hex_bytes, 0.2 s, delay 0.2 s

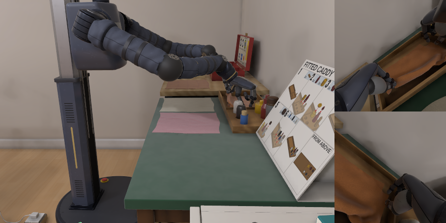R 339 361 1250, 10 99 -6, 99 -11 -10, 6, tips 12 31 123, 19 62 126, 6 43 75, -10 40 65, -22 39 59. L 301 349 1467, -2 99 -12, -99 0 16, 0, tips 14 -45 125, 24 -46 124, 6 -57 127, -11 -43 56, -22 -42 51. Base. Camera 1150, -1 29 96, 100 3 0

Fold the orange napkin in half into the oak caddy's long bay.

80984F82F7B6807805EFD8008008007E87FE7F4800800800800800800800800800800800800800800800FFF800800800800800800800800800800800800800800800800800800
